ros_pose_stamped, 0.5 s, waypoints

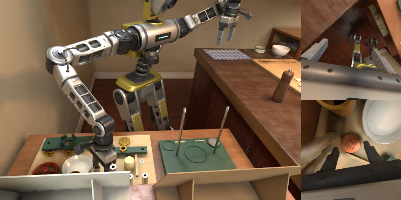R 308 -542 46, -1 -15 -99, -100 4 0, 62. L 318 256 411, 0 0 -100, 0 -100 0, 110. Base. Camera 775 -802 703, -57 63 -54, 72 69 5
right_pose: {position: {x: 0.3075, y: -0.5415, z: 0.0464}, orientation: {x: 0.691, y: -0.719, z: 0.052, w: 0.055}}
right_gripper: {position: 0.0622}
left_pose: {position: {x: 0.3181, y: 0.2562, z: 0.4106}, orientation: {x: 1.000, y: 0.001, z: 0.000, w: 0.000}}
left_gripper: {position: 0.1100}
base: {forward: 0.0000, left: 0.0000, turn_left: 0.000}

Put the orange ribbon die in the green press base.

right_pose: {position: {x: 0.3076, y: -0.5443, z: 0.0247}, orientation: {x: 0.690, y: -0.720, z: 0.054, w: 0.055}}
left_pose: {position: {x: 0.3177, y: 0.2562, z: 0.4108}, orientation: {x: 1.000, y: 0.001, z: 0.000, w: 0.000}}
